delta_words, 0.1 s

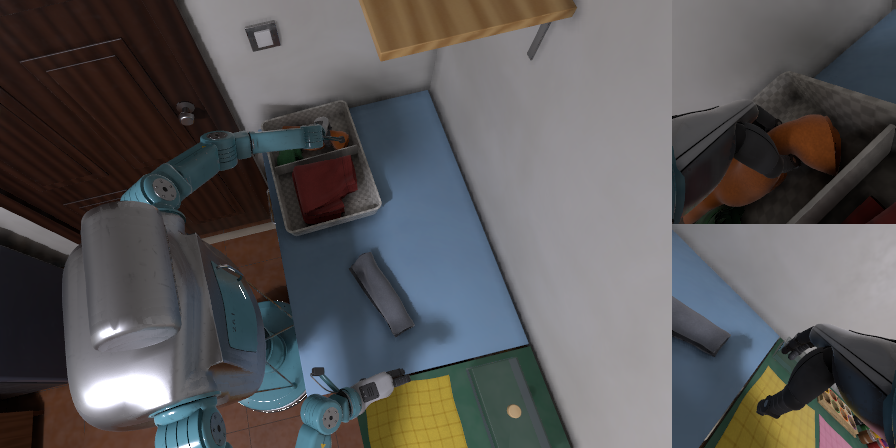R 42 1081 8, 26 96 9, 91 -27 31, 80, tips 15 -1 124, 21 94 126, 4 94 125. L -117 1223 818, 15 99 4, 10 3 -99, 8, tips 15 -27 124, 26 -50 125, 4 -51 125. Base. Camera 2044, -7 93 37, 100 7 0

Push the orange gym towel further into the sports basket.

R right 0t500500500i500500500m500500500 L left 1 down 1 away 3 tipaway 0 close 8t502471491i493515492m501511495 B500500500
